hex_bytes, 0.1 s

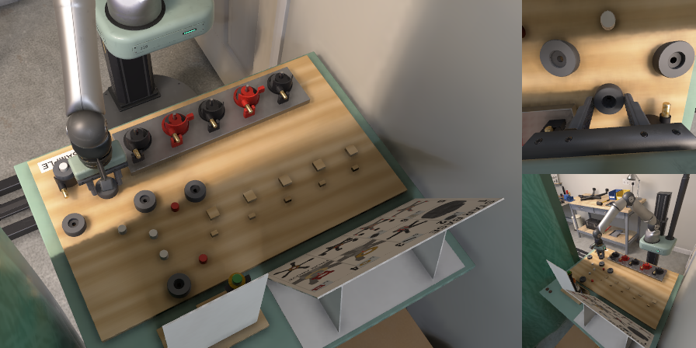R -264 1162 633, 0 100 0, -88 0 -48, 49. Camera 1988, 6 86 50, 100 -7 0

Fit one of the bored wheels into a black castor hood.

7FE800777800800800AB8
